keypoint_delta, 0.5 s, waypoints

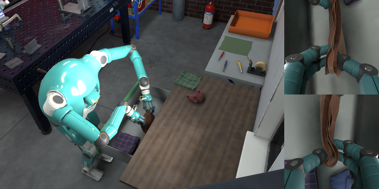R -58 1373 1105, 52 86 3, 82 -49 -29, 0, tips 0 -7 143, 12 8 145, -12 8 145. L -4 1373 1202, 15 78 -61, -71 51 49, 0, tips 0 6 143, 12 -8 145, -12 -8 145. Base. Camera 2078, -3 70 71, 100 4 0

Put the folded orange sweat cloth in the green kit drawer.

R456552520447517525451526523t500518491i500485493m500485493 L454553522452512521455522520t500483490i500514493m500515493 B500500500
